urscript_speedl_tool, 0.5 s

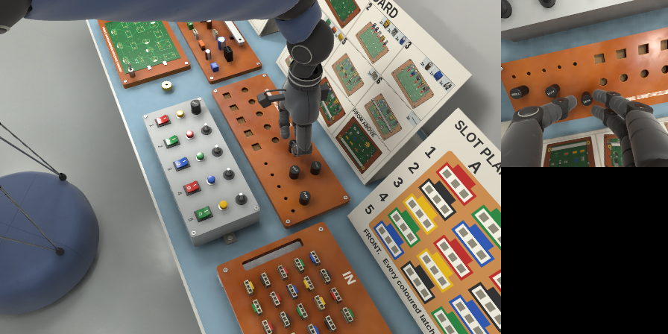R 100 721 558, 0 100 1, -16 -1 99, 25, tips 0 -25 177, 15 23 178, -15 23 178. Base. Camera 779, 1 83 56, 100 -1 0

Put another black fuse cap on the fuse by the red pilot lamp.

speedl(in_tool([0.000, 0.000, 0.024, 0.00, 0.00, 0.00]), a=5)
rq_move(212)
set_thumb([0.000, 0.000, 0.000])
set_index([0.000, 0.000, 0.000])
set_middle([0.000, 0.000, 0.000])
set_base([0.000, 0.000, 0.000])
